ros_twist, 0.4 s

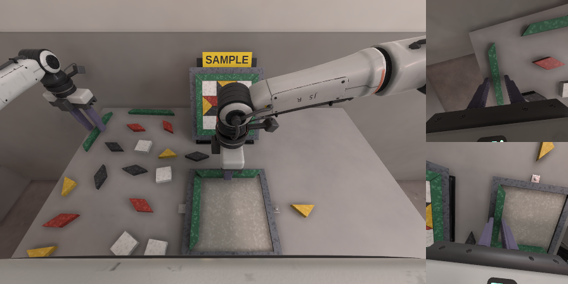R 372 -44 48, 0 -2 -100, -100 1 0, 21. L 579 462 23, 0 0 -100, -10 -99 0, 44. Base. Head 0 53. Camera 145 0 496, 61 0 -79, 0 -100 0

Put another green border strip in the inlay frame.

right_twist: {linear: {x: -0.006, y: -0.002, z: -0.020}, angular: {x: -0.03, y: 0.00, z: 0.00}}
right_gripper: {position: 0.000}
left_twist: {linear: {x: 0.000, y: 0.001, z: -0.008}, angular: {x: 0.00, y: 0.00, z: 0.00}}
left_gripper: {position: 0.044}
cmd_vel: {linear: {x: 0.000, y: 0.000}, angular: {z: 0.000}}
head: {pan: 0.00, tilt: 0.00}
